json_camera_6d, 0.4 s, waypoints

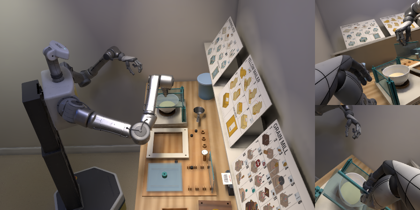R 52 -71 1928, 8 69 72, -1 -72 69, 0, tips 17 42 134, 26 57 135, 7 57 135, -11 47 60. L -157 -246 2221, 42 89 18, -87 33 38, 40, tips 14 -23 134, 26 -79 135, 7 -79 135, -11 -43 71. Base. Camera 1432, -6 -78 -63
{"right": {"position": [0.052, -0.071, 1.928], "rotation": [-0.997, 0.064, 0.047, -0.013, -0.719, 0.695], "gripper": 0.000, "thumb": [0.017, 0.042, 0.134], "index": [0.026, 0.057, 0.135], "middle": [0.007, 0.057, 0.135], "ring": [-0.011, 0.047, 0.060]}, "left": {"position": [-0.157, -0.246, 2.221], "rotation": [-0.277, 0.313, -0.908, -0.865, 0.330, 0.378], "gripper": 0.040, "thumb": [0.014, -0.023, 0.134], "index": [0.026, -0.079, 0.135], "middle": [0.007, -0.079, 0.135], "ring": [-0.011, -0.043, 0.071]}, "base": [0.000, 0.000, 0.000]}

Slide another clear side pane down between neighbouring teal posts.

{"right": {"position": [0.046, -0.071, 1.928], "rotation": [-0.996, 0.079, 0.048, -0.025, -0.730, 0.683], "gripper": 0.000, "thumb": [0.016, 0.057, 0.129], "index": [0.024, 0.049, 0.132], "middle": [0.007, 0.051, 0.132], "ring": [-0.011, 0.046, 0.061]}, "left": {"position": [-0.158, -0.246, 2.222], "rotation": [-0.277, 0.313, -0.908, -0.865, 0.330, 0.378], "gripper": 0.039, "thumb": [0.014, -0.023, 0.134], "index": [0.025, -0.080, 0.136], "middle": [0.007, -0.079, 0.135], "ring": [-0.011, -0.043, 0.070]}, "base": [0.000, 0.000, 0.000]}
